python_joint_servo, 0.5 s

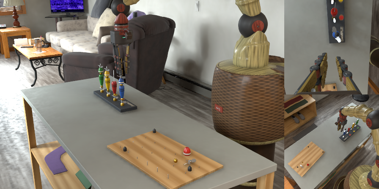R joints 18 17 29 85 0 49 68, 601 -183 219, 0 0 -100, -100 -8 0, 24. Torso joints 287. Base. Camera 1148 1339 628, -37 -88 -31, -92 39 -3
arm.servo_j([0.311, 0.289, 0.513, 1.482, -0.003, 0.851, 1.187])
arm.gripper.move(0.024)
torso.move(0.287)
base.move(0.000, 0.000, 0.000)

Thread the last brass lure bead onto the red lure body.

arm.servo_j([0.112, 0.266, 0.551, 1.536, 0.002, 0.786, 1.495])
